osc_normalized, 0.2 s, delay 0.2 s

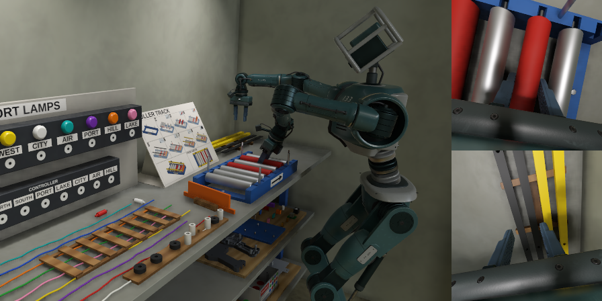R 528 -550 971, 0 0 -100, 90 -43 0, 44. L 411 -122 865, 39 -19 -90, -43 -90 0, 37. Base. Camera 449 1520 1365, 7 -96 -27, -100 -8 4

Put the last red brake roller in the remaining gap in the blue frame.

[0.000, 0.000, 0.000, 0.000, 0.000, 0.000, 0.20, 0.000, 0.000, 0.000, 0.000, 0.000, 0.000, 0.56, 0.000, 0.000, 0.000]
